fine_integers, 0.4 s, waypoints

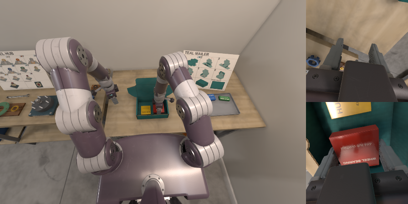R 408 -69 899, 1 0 -100, 100 -1 1, 84. L 427 228 1030, -1 0 -100, -95 -31 1, 56. Base. Camera 11 -3 1676, 50 -3 -87, -6 -100 0
40760,-6925,89894,22286,22086,63,8377,42656,22811,103036,25392,-18382,-125,5616,0,0,0

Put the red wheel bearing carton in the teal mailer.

40638,-6996,87294,22243,22044,140,9400,42584,22792,103065,25404,-18390,-139,5616,15,-15,-2
